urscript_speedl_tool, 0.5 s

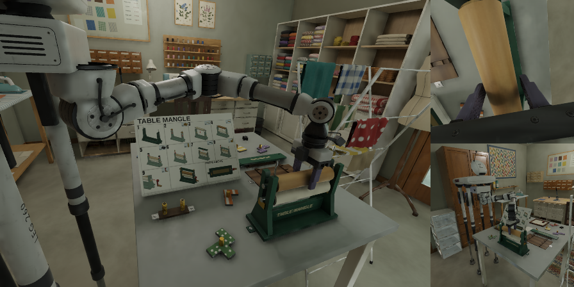R 300 345 554, 0 100 0, 37 0 -93, 60. Base. Camera 500, 2 39 92, 100 -6 0

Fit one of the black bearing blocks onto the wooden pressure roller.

speedl(in_tool([0.000, 0.000, -0.036, 0.00, 0.00, 0.00]), a=5)
rq_move(106)
set_base([0.000, 0.000, 0.000])
